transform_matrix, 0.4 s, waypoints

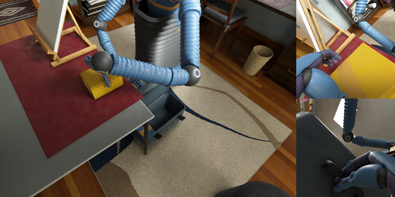R 430 289 358, -7 94 -34, -3 34 94, 0, tips 14 30 145, 23 48 143, 6 43 141, -11 48 138. L 753 351 788, 0 -12 -99, 0 99 -12, 116, tips 15 48 124, 23 -133 127, 6 -133 126, -11 -133 122. Camera 937 992 1462, -36 -45 -81, -80 60 3
right matrix: -0.997 -0.029 -0.072 0.430 -0.077 0.341 0.937 0.289 -0.003 0.940 -0.343 0.358; gripper: 0.000; thumb: 0.014 0.030 0.145; index: 0.023 0.048 0.143; middle: 0.006 0.043 0.141; ring: -0.011 0.048 0.138
left matrix: -1.000 0.003 0.002 0.753 0.003 0.993 -0.121 0.351 -0.002 -0.121 -0.993 0.788; gripper: 0.116; thumb: 0.015 0.048 0.124; index: 0.023 -0.133 0.127; middle: 0.006 -0.133 0.126; ring: -0.011 -0.133 0.122

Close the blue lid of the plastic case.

right matrix: -0.997 -0.029 -0.068 0.430 -0.074 0.342 0.937 0.289 -0.003 0.939 -0.343 0.359; thumb: 0.016 0.050 0.142; index: 0.019 0.033 0.136; middle: 0.006 0.042 0.140; ring: -0.010 0.040 0.134
left matrix: -1.000 0.003 0.003 0.739 0.002 0.993 -0.121 0.355 -0.003 -0.121 -0.993 0.850; thumb: 0.015 0.049 0.124; ring: -0.010 -0.134 0.123
